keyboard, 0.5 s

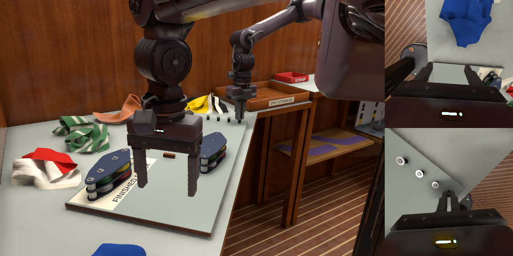R 184 371 1056, 0 100 0, 89 0 45, 8. L -43 269 421, 0 100 0, -96 0 28, 79. Base. Camera 416, 0 37 93, 100 0 0

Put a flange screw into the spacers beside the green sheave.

R> a14 r56 s37 q5 x8
